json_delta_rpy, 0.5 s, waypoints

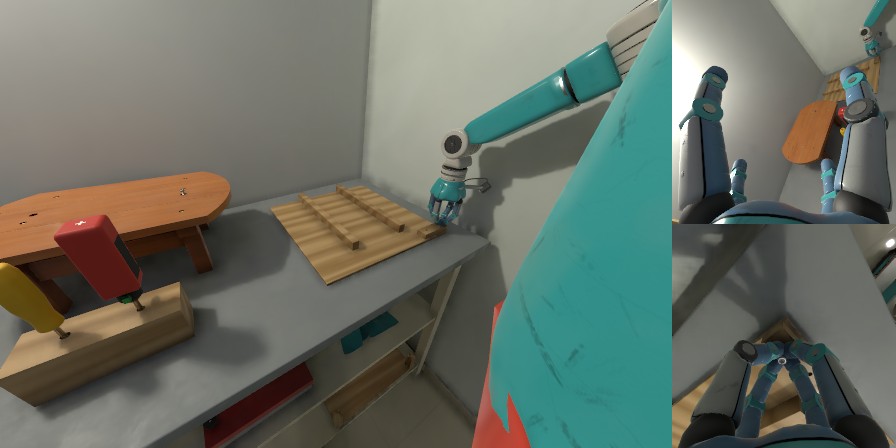R 276 -678 39, -1 1 -100, 21 98 1, 0, tips 0 -8 122, 5 0 122, 0 5 122, -7 0 122. L 450 346 578, 34 -94 -7, -94 -34 5, 126, tips 0 73 123, 73 0 123, 0 -73 123, -73 0 123. Base. Head -49 31. Camera 135 -67 366, 56 -64 -52, -75 -66 0

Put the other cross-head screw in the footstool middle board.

{"right": {"position": {"x": 125.8, "y": 34.0, "z": 131.0}, "rotation": {"roll": -0.1, "pitch": -0.1, "yaw": 7.6}, "thumb": {"thumb_x": 0.0, "thumb_y": 6.7, "thumb_z": -3.7}, "index": {"index_x": -10.0, "index_y": 0.0, "index_z": -5.4}, "middle": {"middle_x": 0.0, "middle_y": -10.4, "middle_z": -6.1}, "ring": {"ring_x": 10.8, "ring_y": 0.0, "ring_z": -6.0}}, "left": {"position": {"x": -0.2, "y": 0.0, "z": 0.1}}, "base": {"forward": 0.2, "left": 0.0, "turn_left": 0.0}}
